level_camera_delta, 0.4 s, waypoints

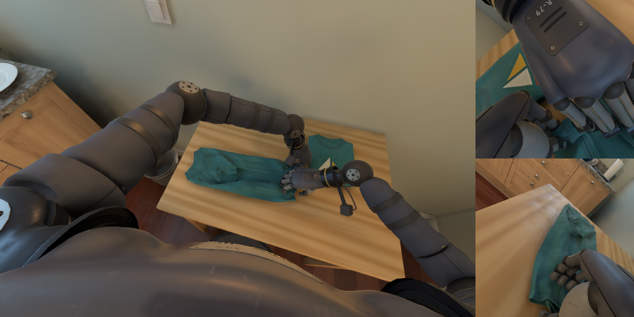R 203 627 214, -8 100 1, -97 -8 22, 46, tips 15 16 124, 21 78 126, 4 78 126, -13 78 122, -28 80 109. L 212 631 319, -23 97 5, -95 -24 21, 0, tips 16 -37 125, 22 -52 126, 4 -52 127, -12 -47 122, -28 -49 110. Camera 1432, 0 87 49, 100 0 0

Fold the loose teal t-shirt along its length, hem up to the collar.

R501510504500500500501t500500500i500500500m500500500r500500500l500500500 L500500500t505456475i495527486m501515492r500499500l500499500
